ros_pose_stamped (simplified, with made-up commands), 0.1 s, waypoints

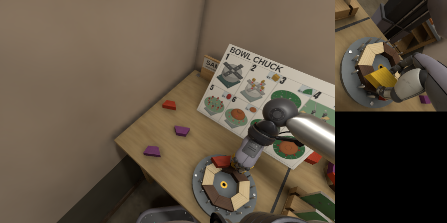R 253 -251 950, 8 -7 -99, -69 72 -11, 16, tips 13 19 104, 13 58 106, 5 38 52, -8 36 47. Base. Head -6 54. Camera 122 -10 1446, 58 -6 -81, -10 -100 0
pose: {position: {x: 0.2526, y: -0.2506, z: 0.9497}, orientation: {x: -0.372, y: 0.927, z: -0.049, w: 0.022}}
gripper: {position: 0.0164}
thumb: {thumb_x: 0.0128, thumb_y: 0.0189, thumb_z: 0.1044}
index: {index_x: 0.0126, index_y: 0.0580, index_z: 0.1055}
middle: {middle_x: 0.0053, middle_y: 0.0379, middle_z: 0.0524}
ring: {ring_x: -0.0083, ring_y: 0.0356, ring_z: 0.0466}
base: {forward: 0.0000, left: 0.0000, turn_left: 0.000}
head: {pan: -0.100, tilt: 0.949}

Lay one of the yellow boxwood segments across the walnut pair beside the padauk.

pose: {position: {x: 0.2545, y: -0.2521, z: 0.9249}, orientation: {x: -0.373, y: 0.927, z: -0.039, w: 0.012}}
gripper: {position: 0.0018}
thumb: {thumb_x: 0.0141, thumb_y: 0.0361, thumb_z: 0.0996}
index: {index_x: 0.0149, index_y: 0.0396, index_z: 0.0998}
middle: {middle_x: 0.0053, middle_y: 0.0379, middle_z: 0.0523}
ring: {ring_x: -0.0082, ring_y: 0.0352, ring_z: 0.0470}
base: {forward: 0.0004, left: -0.0002, turn_left: 0.001}
head: {pan: -0.085, tilt: 0.941}
